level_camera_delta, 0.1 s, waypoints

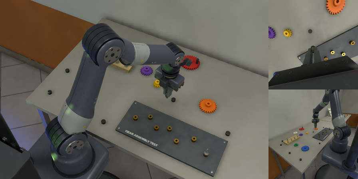R 138 1066 834, 0 100 1, 75 0 -66, 9. Base. Camera 1177, 0 78 62, 100 0 0

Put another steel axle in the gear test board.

R538509430499502500491 B501501500
